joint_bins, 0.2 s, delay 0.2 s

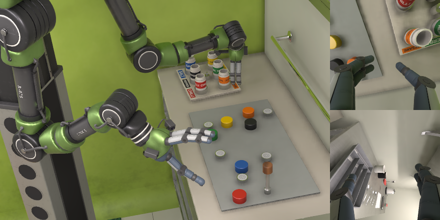R joints 9 -15 142 4 -88 -4, 532 -257 404, 98 -6 -20, 20 -2 98, 126, tips 0 -75 146, 12 74 147, -12 74 147. L joints 39 10 84 -35 -72 -119, 430 586 110, 0 0 -100, -11 99 0, 48, tips 0 33 146, 12 -32 147, -12 -32 147. Torso joints 753. Base. Camera 836 -1210 1246, -31 76 -57, 95 31 -10

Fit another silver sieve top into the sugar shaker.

128 128 128 128 128 128 255 128 128 128 128 128 128 128 128 128 111 139 109 125 129 141 97 128 128 128 128 128 128 128 128 128 128 128 128 128
